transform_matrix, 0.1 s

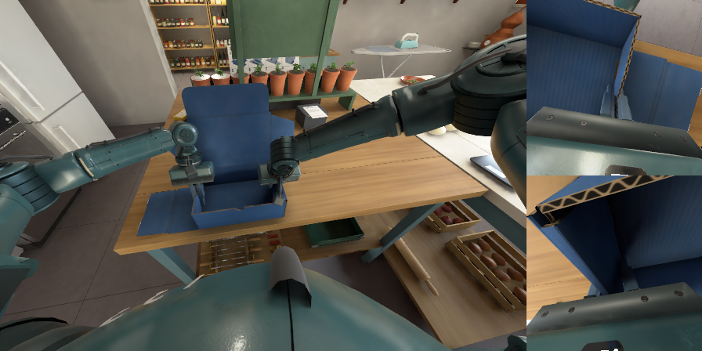R 498 10 33, 39 8 -92, -26 97 -3, 23. L 407 234 24, -36 -10 -93, -27 96 0, 3. Base. Head 6 46. Camera 108 8 472, 69 7 -72, 10 -99 0
right matrix: -0.882 -0.258 0.394 0.498 -0.247 0.966 0.078 0.010 -0.401 -0.028 -0.916 0.033; gripper: 0.023
left matrix: -0.894 -0.270 -0.357 0.407 -0.250 0.963 -0.102 0.234 0.371 -0.002 -0.929 0.024; gripper: 0.003
base: 0.000 0.000 0.000
head: 0.104 0.801

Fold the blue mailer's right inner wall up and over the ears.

right matrix: -0.885 -0.284 0.369 0.499 -0.251 0.958 0.135 0.006 -0.392 0.026 -0.919 0.035; gripper: 0.013
left matrix: -0.890 -0.270 -0.368 0.406 -0.248 0.963 -0.105 0.234 0.382 -0.002 -0.924 0.018; gripper: 0.000
